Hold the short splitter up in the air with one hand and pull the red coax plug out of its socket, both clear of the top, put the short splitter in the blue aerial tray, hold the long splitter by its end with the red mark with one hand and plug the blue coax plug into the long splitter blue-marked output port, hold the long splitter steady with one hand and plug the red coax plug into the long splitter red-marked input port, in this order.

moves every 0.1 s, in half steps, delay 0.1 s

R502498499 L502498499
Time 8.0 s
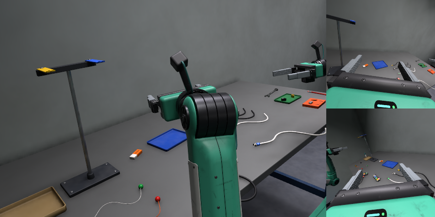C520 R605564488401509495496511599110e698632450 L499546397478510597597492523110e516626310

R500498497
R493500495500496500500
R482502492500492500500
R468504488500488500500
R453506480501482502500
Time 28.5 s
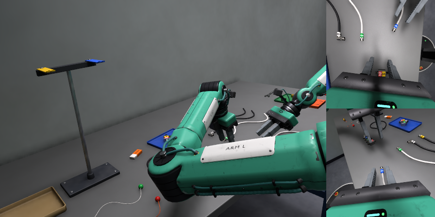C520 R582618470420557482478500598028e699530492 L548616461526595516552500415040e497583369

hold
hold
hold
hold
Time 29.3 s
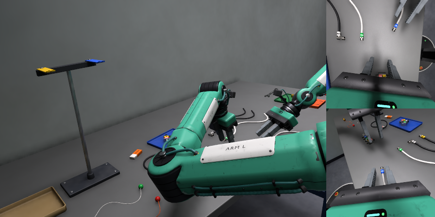C520 R582618469420558482478500598028e698529492 L547616461526595516552500415040e497583368

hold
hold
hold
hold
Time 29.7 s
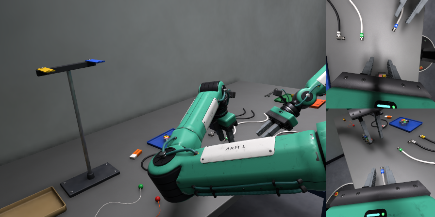C520 R582618469420558482478500598028e698529492 L547616461526595516552500415040e497583368

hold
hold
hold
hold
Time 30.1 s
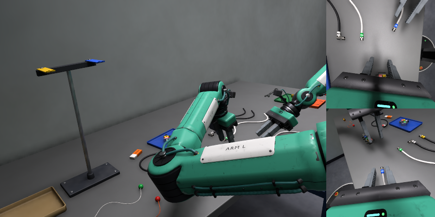C520 R582618469420558482478500598028e698529492 L547616461526595516552500415040e497583368

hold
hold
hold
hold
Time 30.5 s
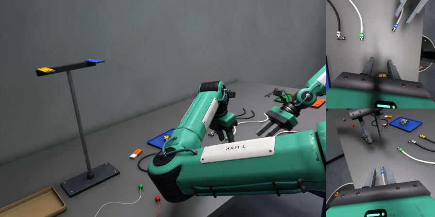C520 R582618469420558482478500598028e698529492 L547616461526595516552500415040e497583368

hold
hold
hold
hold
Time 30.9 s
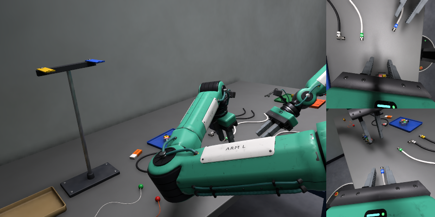C520 R582618469420558482478500598028e698529492 L547616461526595516552500415040e497583368

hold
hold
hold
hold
